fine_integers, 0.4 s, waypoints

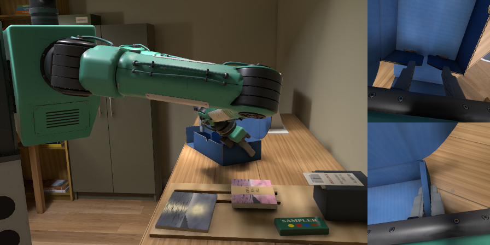R 632 -186 35, 67 -8 -74, -11 -99 0, 9. L 621 42 76, 1 0 -100, -100 10 -1, 49. Base. Camera -117 -1064 392, 48 85 -21, 87 -50 -3
63239,-18649,3476,28872,-1646,11164,854,62107,4178,7571,-21079,23276,-97,4931,0,0,0

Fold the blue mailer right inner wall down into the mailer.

63314,-18779,1283,28915,-1524,11165,827,62005,4295,6392,-21010,23268,-38,5038,-1,-4,-2
